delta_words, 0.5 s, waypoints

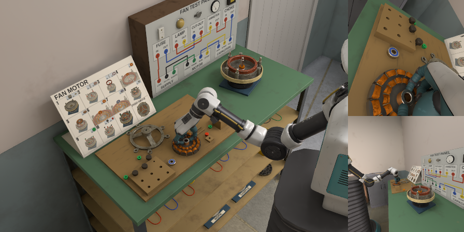R 5 1069 1016, 0 100 0, -92 0 -40, 11, tips 18 28 107, 18 64 108, 6 45 63, -10 42 56, -22 42 51. Base. Camera 1098, -3 67 74, 100 4 0

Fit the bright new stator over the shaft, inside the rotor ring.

R up 14 tipaway 0 close 11t502523487i504477485m500500500r500501499l500500500 B500500500
